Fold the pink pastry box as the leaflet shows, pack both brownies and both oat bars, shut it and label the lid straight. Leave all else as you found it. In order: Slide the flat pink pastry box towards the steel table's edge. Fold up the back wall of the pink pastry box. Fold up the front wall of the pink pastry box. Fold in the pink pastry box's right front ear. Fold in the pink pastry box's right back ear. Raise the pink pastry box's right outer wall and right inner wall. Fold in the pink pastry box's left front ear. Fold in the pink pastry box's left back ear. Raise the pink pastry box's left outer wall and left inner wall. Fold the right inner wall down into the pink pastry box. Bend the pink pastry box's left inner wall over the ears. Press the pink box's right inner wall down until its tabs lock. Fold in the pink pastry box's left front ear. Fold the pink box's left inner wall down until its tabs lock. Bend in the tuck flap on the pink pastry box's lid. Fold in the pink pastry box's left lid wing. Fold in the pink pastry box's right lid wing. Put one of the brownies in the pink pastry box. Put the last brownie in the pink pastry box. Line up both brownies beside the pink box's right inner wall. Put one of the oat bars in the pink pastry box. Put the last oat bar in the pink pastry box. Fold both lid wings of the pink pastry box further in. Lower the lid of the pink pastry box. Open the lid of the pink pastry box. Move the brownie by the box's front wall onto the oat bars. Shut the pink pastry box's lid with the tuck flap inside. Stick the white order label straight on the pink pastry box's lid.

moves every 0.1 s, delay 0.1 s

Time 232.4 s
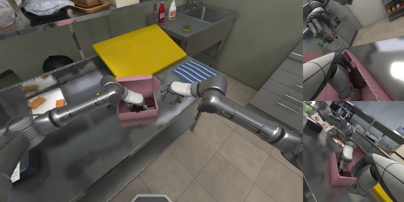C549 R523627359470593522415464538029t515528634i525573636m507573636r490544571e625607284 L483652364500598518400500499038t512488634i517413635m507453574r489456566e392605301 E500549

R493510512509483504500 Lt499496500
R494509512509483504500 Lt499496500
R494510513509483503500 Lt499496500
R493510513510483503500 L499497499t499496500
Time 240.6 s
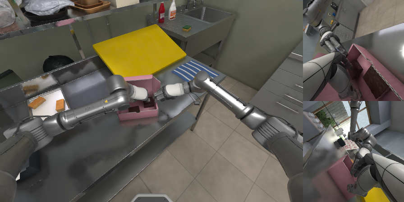C549 R514642374443578523419450468030t515528634i525574636m507573636r490544571e609607300 L486645372479590539403485483043t512490634i516409636m507453580r489457571e399607304 E500549

Ri501496499 L506505483492496509500
L503513492495497505500
L500513501497499502500
L499509505
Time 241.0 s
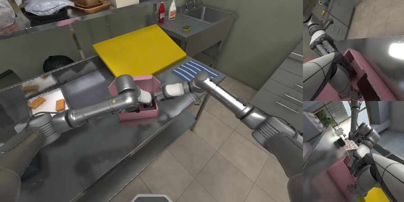C549 R514642374443578523419450469030t515528634i526574635m507573636r490544571e608607300 L487649367470590531405475480044t512490634i516407636m507453580r489457571e404607307 E500549

L498504507
L496501507501501501500
L492499504503503501500
L489499502504505501500
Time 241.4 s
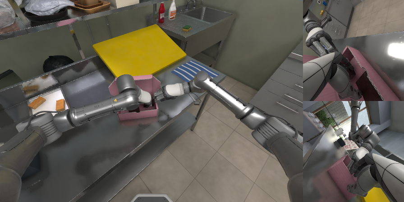C549 R514642374443578524419450469029t515528634i526573635m507573636r490544571e608607300 L486650369469590531405474482044t512490634i518407636m507453580r489457571e404607307 E500549

L487500500504505501500i498502500
L487499499504505502500i497502499
L487499500503505502500i497503499
Ri500497500 L487499501503505501500
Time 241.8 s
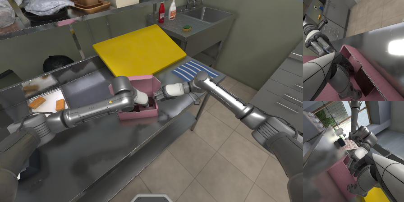C549 R514642374443578524419450469029t515528634i526573635m507573636r490544571e608607300 L482650369471588538404473490044t512490634i517406635m507453580r489457571e398605305 E500549

L487499501504505500500
L488499500504505500500
L492499501i498501500
L497499501501501500500
